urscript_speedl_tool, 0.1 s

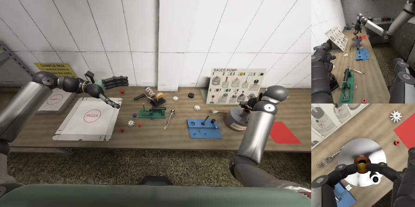R 602 532 408, 31 90 32, 80 -7 -59, 14, tips 0 -19 129, 23 92 138, 0 13 130, -23 92 138. L -165 341 363, 99 14 -8, -10 15 -98, 126, tips 0 76 145, 23 -74 147, 0 -74 147, -23 -74 147. Base. Camera 1559, 0 76 65, 100 0 0

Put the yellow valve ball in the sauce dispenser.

speedl(in_tool([-0.009, -0.001, 0.021, 0.02, -0.04, 0.00]), a=5) # right
rq_move(255) # right
set_thumb([0.000, 0.000, 0.000]) # right
set_index([0.000, 0.000, 0.000]) # right
set_middle([0.000, 0.000, 0.000]) # right
set_ring([0.000, 0.000, 0.000]) # right
speedl(in_tool([0.002, 0.003, 0.001, 0.00, 0.00, 0.00]), a=5) # left
rq_move(0) # left
set_thumb([0.000, 0.000, 0.000]) # left
set_index([0.000, 0.000, 0.000]) # left
set_middle([0.000, 0.000, 0.000]) # left
set_ring([0.000, 0.000, 0.000]) # left
set_base([0.000, 0.000, 0.00])
